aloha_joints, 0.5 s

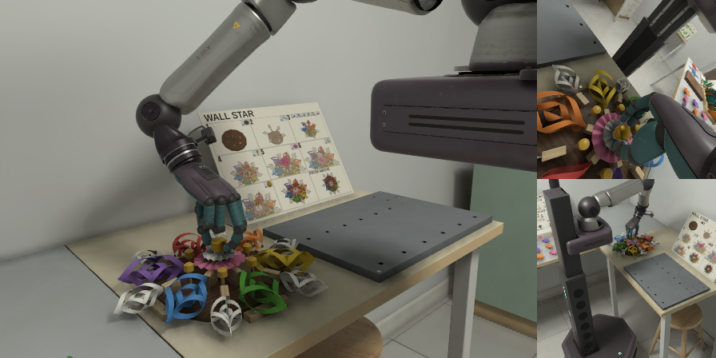R joints -1 78 42 78 146 -77 28, 420 199 65, -2 6 -100, -95 -32 0, 33, tips 15 23 124, 24 71 125, 6 71 125, -10 41 64, -22 39 58. Torso joints 835. Base. Camera -164 572 339, 75 -62 -24, -65 -76 -3
[-0.013, 1.362, 0.734, 1.356, 2.554, -1.337, 0.496, 0.35, 0.015, 0.023, 0.124, 0.024, 0.071, 0.125, 0.006, 0.071, 0.125, -0.010, 0.041, 0.064, -0.022, 0.039, 0.058, 0.835, 0.000, 0.000, 0.000]

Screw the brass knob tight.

[-0.117, 1.351, 0.723, 1.375, 2.356, -1.422, 0.233, 0.34, 0.015, 0.023, 0.124, 0.024, 0.071, 0.125, 0.006, 0.071, 0.125, -0.010, 0.040, 0.066, -0.021, 0.039, 0.059, 0.835, 0.000, 0.000, 0.000]
